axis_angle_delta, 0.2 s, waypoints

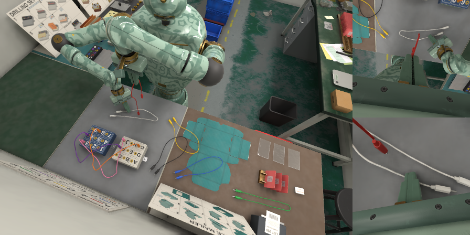R 400 -115 18, 25 39 -88, 84 -55 0, 0. L 419 2 362, -1 0 -100, -3 -100 0, 2. Base. Camera 761 273 875, -44 -11 -89, -36 93 6

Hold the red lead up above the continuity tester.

right position: -0.1 0.0 -0.2; rotation: -0.41 0.17 -0.90 0.5
left position: 0.2 -0.5 3.6; rotation: -0.04 -0.04 -1.00 8.0; gripper: 0.0
base: 0.0 0.0 0.0
